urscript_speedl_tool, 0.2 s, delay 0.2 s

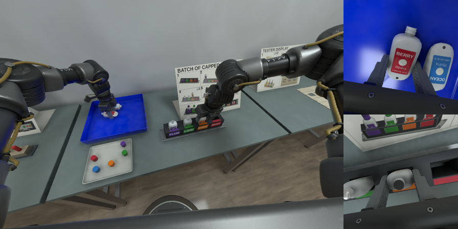R 161 464 394, -8 96 26, 96 1 26, 43. L -371 527 486, -7 100 0, -5 0 100, 43. Base. Camera 545, 0 74 67, 100 0 0

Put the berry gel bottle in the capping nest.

speedl(in_tool([0.000, 0.000, 0.000, 0.00, 0.00, 0.00]), a=5) # right
rq_move(112) # right
speedl(in_tool([0.000, 0.000, 0.000, 0.00, 0.00, 0.00]), a=5) # left
rq_move(178) # left
set_base([0.000, 0.000, 0.00])
